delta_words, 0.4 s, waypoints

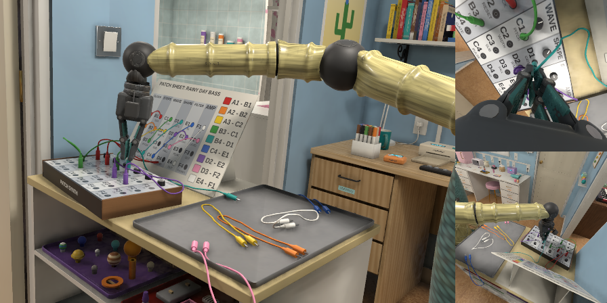R -227 285 1126, -9 99 -5, 99 9 4, 5. Base. Camera 1217, 2 23 97, 100 -8 0

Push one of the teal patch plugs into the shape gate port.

R left 2 down 6 near 2 tipright 1 close 5 B500500500
